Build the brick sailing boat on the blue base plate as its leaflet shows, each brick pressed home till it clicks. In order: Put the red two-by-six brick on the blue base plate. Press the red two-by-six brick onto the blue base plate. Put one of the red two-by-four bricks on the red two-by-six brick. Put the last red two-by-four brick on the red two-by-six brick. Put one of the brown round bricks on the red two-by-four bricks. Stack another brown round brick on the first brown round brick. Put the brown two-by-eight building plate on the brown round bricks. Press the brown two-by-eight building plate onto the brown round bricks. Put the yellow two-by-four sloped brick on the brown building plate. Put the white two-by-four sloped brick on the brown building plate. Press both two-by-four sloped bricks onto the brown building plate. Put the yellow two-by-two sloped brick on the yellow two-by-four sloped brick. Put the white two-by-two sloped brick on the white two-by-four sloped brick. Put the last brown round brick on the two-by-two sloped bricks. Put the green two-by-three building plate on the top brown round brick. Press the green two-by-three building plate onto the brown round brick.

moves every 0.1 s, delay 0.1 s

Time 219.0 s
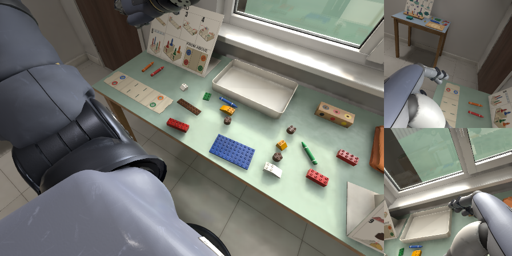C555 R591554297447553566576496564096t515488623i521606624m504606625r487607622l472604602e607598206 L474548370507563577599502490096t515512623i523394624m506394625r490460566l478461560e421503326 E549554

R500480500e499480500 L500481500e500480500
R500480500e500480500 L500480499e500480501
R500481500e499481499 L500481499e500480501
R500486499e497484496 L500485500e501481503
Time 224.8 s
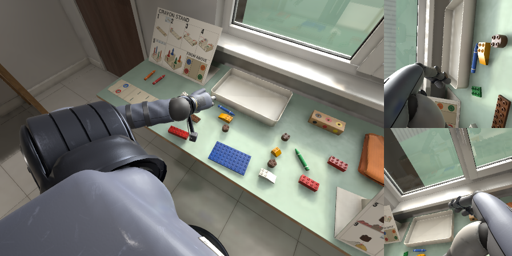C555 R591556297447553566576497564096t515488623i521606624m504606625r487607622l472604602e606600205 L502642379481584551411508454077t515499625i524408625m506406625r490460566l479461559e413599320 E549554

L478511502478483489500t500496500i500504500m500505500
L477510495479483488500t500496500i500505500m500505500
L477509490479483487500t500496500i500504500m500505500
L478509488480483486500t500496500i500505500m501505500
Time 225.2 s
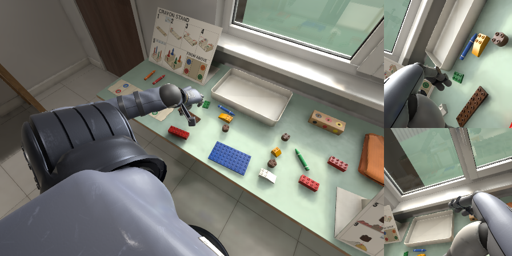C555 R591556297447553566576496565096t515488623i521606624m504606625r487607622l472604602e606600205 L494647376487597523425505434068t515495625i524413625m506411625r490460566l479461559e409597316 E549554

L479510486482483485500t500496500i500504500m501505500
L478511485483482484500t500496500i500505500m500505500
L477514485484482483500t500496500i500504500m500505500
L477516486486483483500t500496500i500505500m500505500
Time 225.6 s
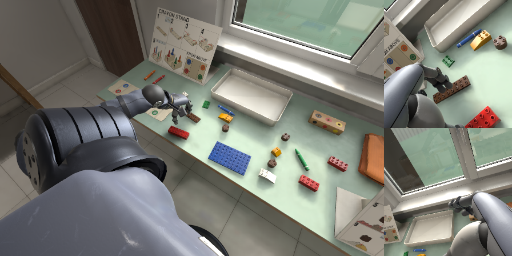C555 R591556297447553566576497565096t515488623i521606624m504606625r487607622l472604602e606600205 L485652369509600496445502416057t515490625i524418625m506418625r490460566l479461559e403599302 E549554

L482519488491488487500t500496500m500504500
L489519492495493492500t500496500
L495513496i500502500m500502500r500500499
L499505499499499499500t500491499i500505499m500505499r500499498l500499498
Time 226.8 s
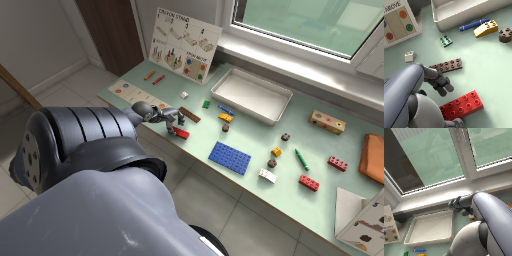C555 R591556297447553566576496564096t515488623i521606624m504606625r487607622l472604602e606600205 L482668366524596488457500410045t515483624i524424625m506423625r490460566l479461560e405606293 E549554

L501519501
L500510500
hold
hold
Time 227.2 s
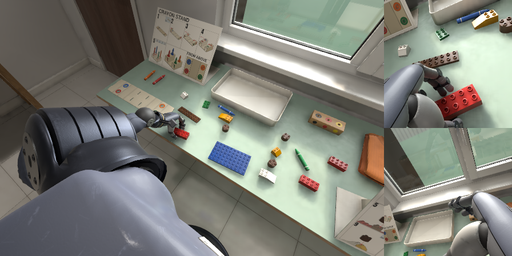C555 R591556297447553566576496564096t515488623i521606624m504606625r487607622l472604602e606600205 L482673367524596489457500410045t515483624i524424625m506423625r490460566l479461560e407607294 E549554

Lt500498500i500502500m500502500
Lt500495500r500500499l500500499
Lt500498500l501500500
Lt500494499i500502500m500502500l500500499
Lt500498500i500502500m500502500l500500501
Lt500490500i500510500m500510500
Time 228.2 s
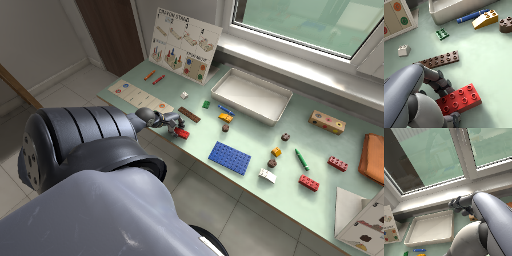C555 R591556297447553566576496564096t515488623i521606624m504606625r487607622l472604602e606600205 L482673367524596489457500410026t515472623i523431625m506431624r490460564l479461558e407607293 E549554

Lt503468487i498518495m499517494r500500497l501500497
Lr500500497
Lr500500497l500500498
Lr500500497l500500498
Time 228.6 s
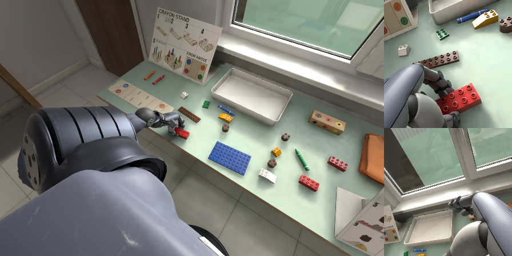C555 R591556297447553566576496564096t515488623i521606624m504606625r487607622l472604602e606600205 L482673367524596489457500410025t515472624i523431625m506431625r490460560l479461555e407607293 E549554

hold
L500499500r500499498l500499498
L500492500t503469488
L500483500
L500475500t503470488i499517495m500515494r499499499l500499499
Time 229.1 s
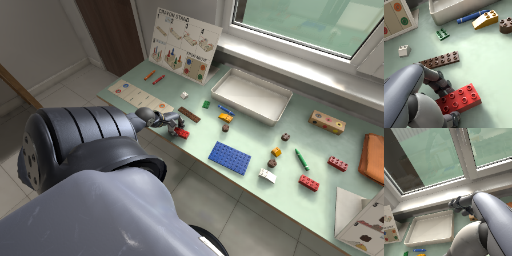C555 R591556297447553566576497564096t515488623i521606624m504606625r487607622l472604602e606600205 L482671367524597489457500410025t515472624i523432625m506432625r491459558l479460552e406606293 E549554

L500472500
L500475500t503471488i498516495r499499499l500499499
L501481500t503471489r500499499l500499499
L500490500i498515496m499514495r500498499
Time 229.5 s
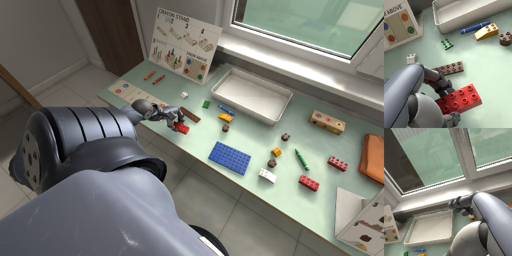C555 R591556297447553566576496565096t515488623i521606624m504606625r487607622l472604602e606600205 L482660367524597489457500410025t515472624i524432625m507432625r490458557l478459551e403603294 E549554

hold
hold
Lt503472490
B500500499
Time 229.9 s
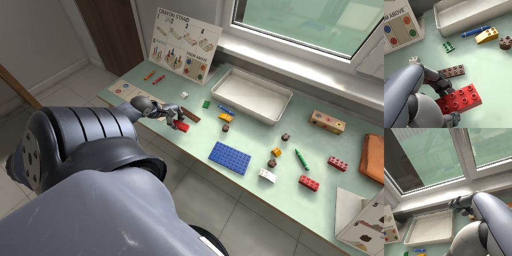C555 R591556297447553566576496564096t515488623i521606624m504606625r487607622l472604602e606600205 L482659367524596489457500410025t515472624i524432625m507431625r490457556l478458551e403603294 E549554

R500500500 Lt502473490i498514496 B500500489
B500500472
R501500499 L502499499m499513495 B500500454
R502500498 Lt503473490 B500500445
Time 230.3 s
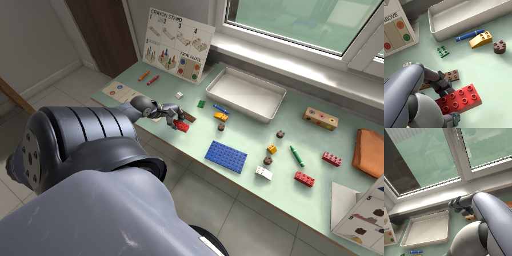C555 R591556297447553566576496565096t515488623i521606624m504606625r487607622l472604602e606600205 L483659366524596489457500410026t515472624i524432625m507431625r490457556l478458551e403603294 E549554

Lm499514495 B500500445
L500500500 B500500454
B500500471
B499500487
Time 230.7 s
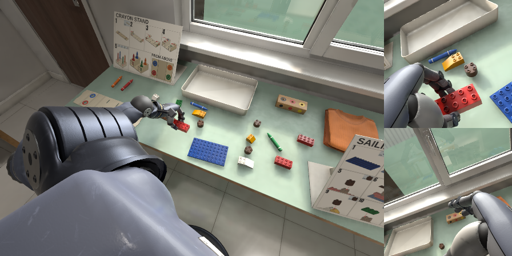C555 R591556297447553566576497564096t515488623i521606624m504606625r487607622l472604602e606600205 L483659367524597489457500410026t515472624i524432625m507431625r490457556l478458551e403603295 E549554

R498500502 L498500500 B496500487
R499500501 B492500474
R500499498 L500499499 B487501456
R501499496 Le499498503 B483501443
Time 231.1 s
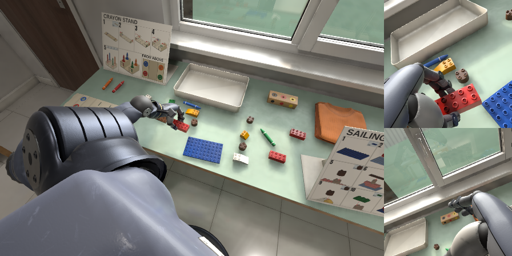C555 R591556297447553566576497565096t515488623i521606624m504606625r487607622l472604602e606599204 L483659366524596488457500410026t515472624i524432625m507431625r490457556l478458551e403603294 E549554

B480501434
L500499499 B479501431
B479501429
R499500500 B481501434
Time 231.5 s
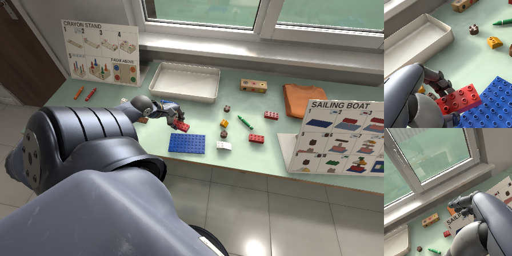C555 R591556297447553566576496565096t515488623i521606624m504606625r487607622l472604602e606599205 L483658367524596489457500410026t515472624i524432625m507431625r490457556l478458551e403602295 E549554

B483501442
B487501455
L500501501 B491501470
L499501501 B496500487
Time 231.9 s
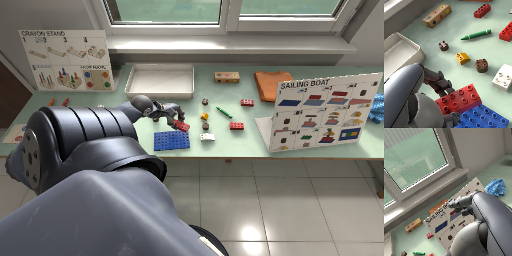C555 R591556297447553566576496564096t515488623i521606624m504606625r487607622l472604602e606600205 L483658367524597489457500410026t515472624i524432625m507431625r490457556l478458551e403602296 E549554

R499500503 L498501501
hold
hold
hold
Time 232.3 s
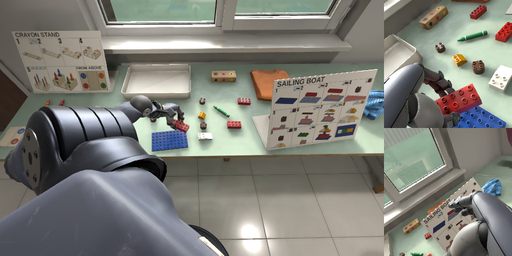C555 R591556297447553566576497564096t515488623i521606624m504606625r487607622l472604602e606599205 L482659366524596489457500410026t515472624i524432625m507431625r490457556l478458551e402602295 E549554

R500500499
hold
hold
L496500496500495500500
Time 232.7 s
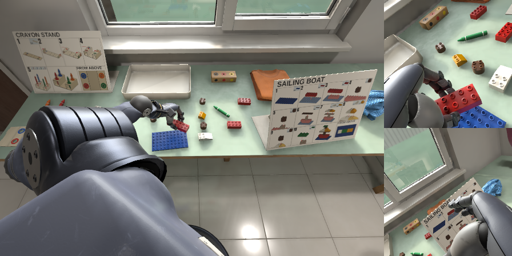C555 R591556297447553566576496564096t515488623i521606624m504606625r487607622l472604602e606599205 L482659366524596489457500410026t515472624i524432625m507431625r490457556l478458551e403602295 E549554

L492500492500488500500t504473490i498515495
L488500487501482499500
L487501485501479499500
L486504485501477500500
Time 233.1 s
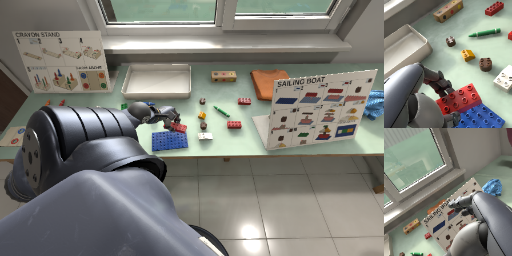C555 R591556297447553566576496565096t515488623i521606624m504606625r487607622l472604602e606599205 L478659362527596495479501402025t516473624i524432625m507432625r490457556l478458551e406609280 E549554

L488507487500476500500t503472490
L489512489500479500500
L492517491501483500500
L495521494501490500500
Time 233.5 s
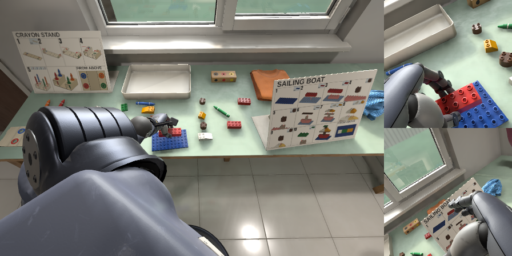C555 R591556297447553566576497564096t515488623i521606624m504606625r487607622l472604602e606599205 L473664358527596504509502400025t516473624i524432625m507432625r490457556l478458551e418618263 E549554

L498520497e504502495
L500512499e496498503
L500504500
hold
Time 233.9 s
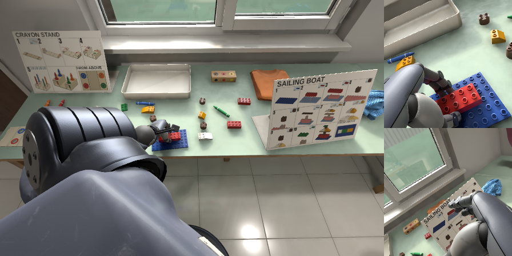C555 R591556297447553566576496564096t515488623i521606624m504606625r487607622l472604602e606599205 L473669357527596506512502401025t516473624i524432625m507432625r490457556l478458551e419618262 E549554

hold
L499501500499500501500
L498502501
L499502501499501500500
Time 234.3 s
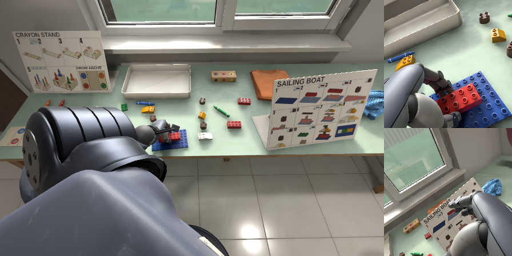C555 R591556297447553566576496564096t515488623i521606624m504606625r487607622l472604602e606599205 L472669357526596505512502401025t516473624i524432625m507432625r490457556l478458551e418618263 E549554

L500501501
L500501500
L500502500
L500503500
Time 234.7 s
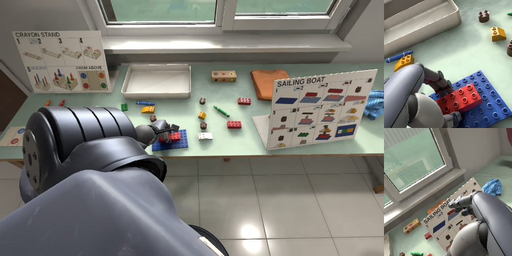C555 R591556297447553566576496564096t515488623i521606624m504606625r487607622l472604602e606599205 L472670357526596504512501401025t516473624i524432625m507432625r490457556l478458551e418618263 E549554

L500503500
L500502500
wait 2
Lt501478493i499511497m499510497
Lt501482495i499509498m499508498
Lt500491498i500505499m500504499
Lt500499500i500501500m501500500
Lt500501500i500499500m500499500
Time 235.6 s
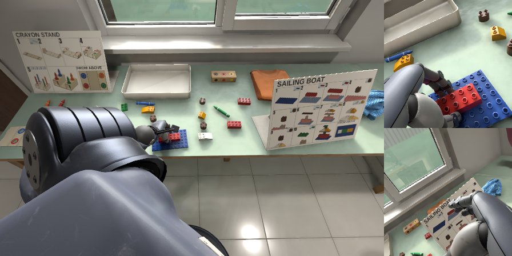C555 R591556297447553566576496564096t515488623i521606624m504606625r487607622l472604602e606599205 L472670357526596504512501401028t516474624i524431625m507431625r490457556l478458551e418618263 E549554

Lt500502500i500497500m500497500
Lt500503500i500496500m500496500
hold
Li499500500m500496501
Li500502500m500495501
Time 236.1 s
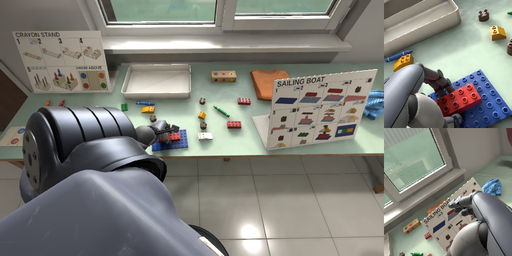C555 R591556297447553566576496564096t515488623i521606624m504606625r487607622l472604602e606599205 L472671357526596504512501401033t516477624i523428625m507430624r490457556l478458551e418618263 E549554

L500497500499500502500t500503500i500501500m500493502r500502504l500501503
L500490500499500507500i500499500m500492502r500501503
L503485497498500511500t499502500m500496501r500502507l501502506
L505483491498500514500m500502500l500501503
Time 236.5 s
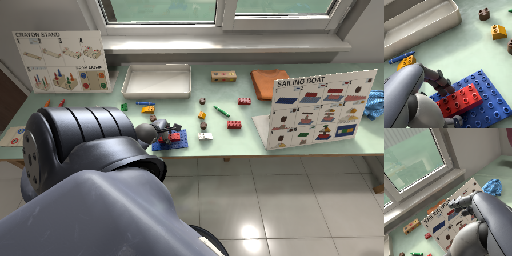C555 R591556297447553566576496564096t515488623i521606624m504606625r487607622l472604602e606599205 L473666356515599502512500401040t516480624i523427625m507423626r490459562l478460556e420619264 E549554

L505487487498500514500i500499500r500500504l500500503
L505494485498500512500m500503499r500500502l500500502
L503501489498500508500r500500502
L501506495m500501500
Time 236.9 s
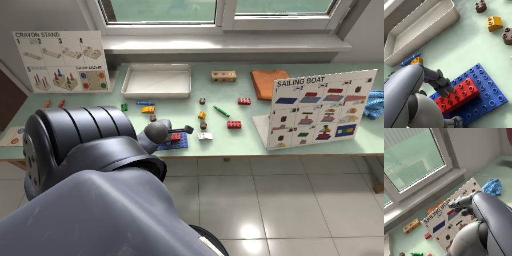C555 R591556297447553566576496564096t515488623i521606624m504606625r487607622l472604602e606599205 L474665351500600500512500401038t515480624i524427625m507426625r490459565l478460558e423622265 E549554

L500509498l501500501
L499510498r500500501
L499512498
L498516497l500501501
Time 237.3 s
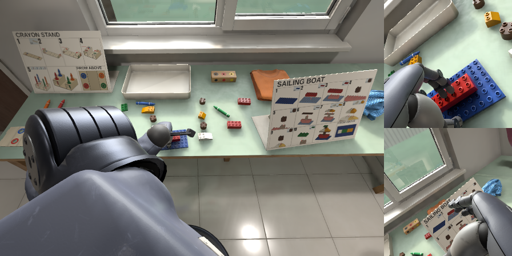C555 R591556297447553566576496564096t515488623i521606624m504606625r487607622l472604602e606599206 L474667351500600502512502401038t515480624i523427625m507427624r490459566l479460559e423622265 E549554

L498520496e497498498
L497524495m500498502e494497501
L497525494i501497501e494497501
R499500504 L497522493m499498503e497499499
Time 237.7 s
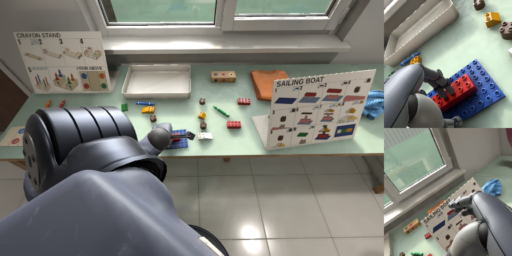C555 R591556297447552566576496564096t515488623i521606624m504606625r487607622l472604602e606600206 L473668352501600505511505401037t515480624i523428624m507427623r490459566l478461560e422621265 E549554

L497522494m499498504
L497522498i501497502m499498504
L498512500m499498505
L499494500
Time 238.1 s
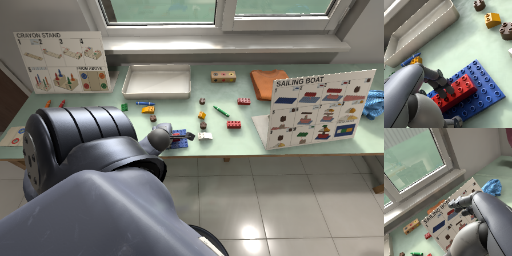C555 R591556297447552566576496564096t515488623i521606624m504606625r487607622l472604602e606599206 L473667352500600504511504401038t515480624i524427626m506427625r490459566l478461560e421621266 E549554

L500487500i501496501
L501489501i500499500
Li499501499m501501498
Li499502499m501502498
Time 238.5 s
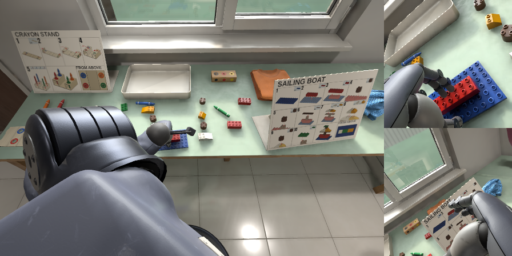C555 R591556297447553566576496565096t515488623i521606624m504606625r487607622l472604602e606599205 L474664351500600500512500401040t515480624i524425626m506425627r490459566l478461560e421621266 E549554

hold
L500494502t500503500i500498500m500498499
L501482502e497499508
L511474504501500498500t500504500i500496500m500496499e502502513
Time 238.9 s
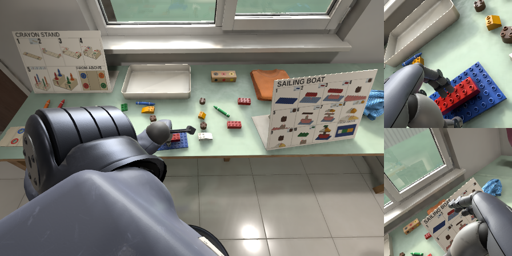C555 R591556297447553566576497564096t515488623i521606624m504606625r487607622l472604602e606599205 L474660351500600500512500401042t515482624i524424625m506424625r490459566l478461560e421621268 E549554

L526473508504501495500m500497500
L539480512505502493500
L545490514506503491500
L547497515507503490500
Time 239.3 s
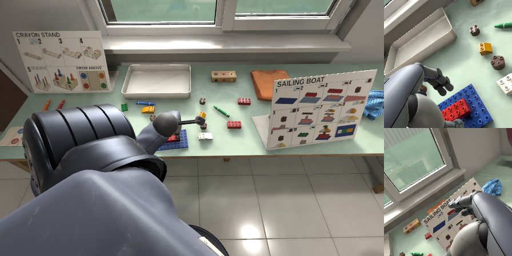C555 R591556297447553566576496564096t515488623i521606624m504606625r487607622l472604602e606599205 L489652356510599506509505401047t515484624i524422625m506422625r490459566l478461560e429626274 E549554

L547500515506503489500e525511510
L548500515505503488500e525510513
L548501516503504489500
L548502516500504490500
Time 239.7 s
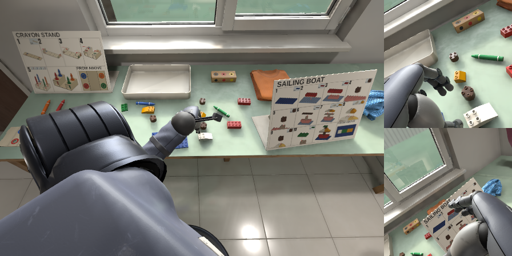C555 R591556297447553566576496564096t515488623i521606624m504606625r487607622l472604602e606599205 L510652363526596512506511401048t515484624i524422625m506422625r490459566l478461560e440630280 E549554

L547502517498503492500
L548501517496503493500
L548501516495503494500e535501529
L548502516495503495500e529497534
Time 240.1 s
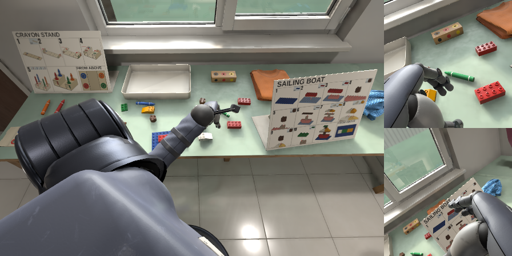C555 R591556297447553566576496564096t515488623i521606624m504606625r487607622l472604602e606599205 L531653370536593506502505400048t515484624i524422625m506422625r490459566l478461560e455632291 E549554

L546505517495503496500e527494534
L538509514496502497500e525495524
L525514509498501498500
L513514503
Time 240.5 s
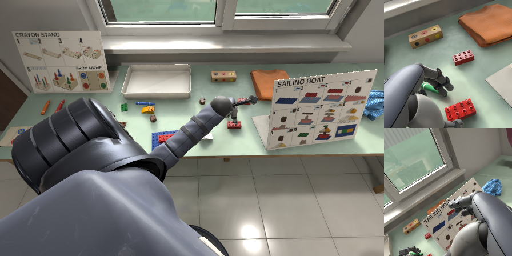C555 R591556297447553566576497564096t515488623i521606624m504606625r487607622l472604602e606599205 L547657376540591499499500400048t515484624i524422625m506422625r490459566l478461560e465630301 E549554

hold
L500501500
hold
hold
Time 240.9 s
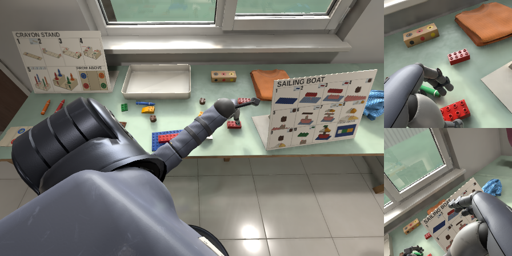C555 R591556297447553566576496564096t515488623i521606624m504606625r487607622l472604602e606599205 L548658376541591500499500400048t515484624i524422625m506422625r490459566l478461560e467630301 E549554

L501509502t500496500i500502500m500502500
L503517504t501492499i500504499m500504499r500500498l501499498
L504525505t500499500i500501500m500501500r500501500l501500500
L503528505t500502500
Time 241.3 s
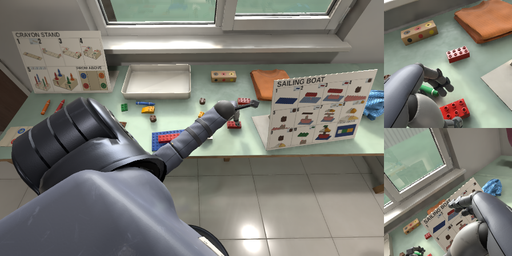C555 R591556297447553566576496564096t515488623i521606624m504606625r487607622l472604602e606599205 L549666378541591499499500400041t515480624i524424625m506424625r490460566l479461559e468630301 E549554

L501526503r500500501l500500501e497499503
L500519501e496499504
L499510500e497499502
L500503499
